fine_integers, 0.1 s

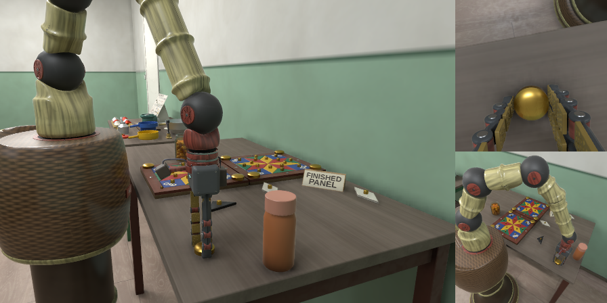R 444 -361 22, 0 0 -100, -19 98 0, 43. Base. Camera 456 -997 371, 6 97 -23, 100 -6 0
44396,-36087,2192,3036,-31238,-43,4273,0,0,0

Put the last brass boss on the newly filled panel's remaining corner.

44441,-36123,2893,3042,-31290,53,3337,4,-14,-2
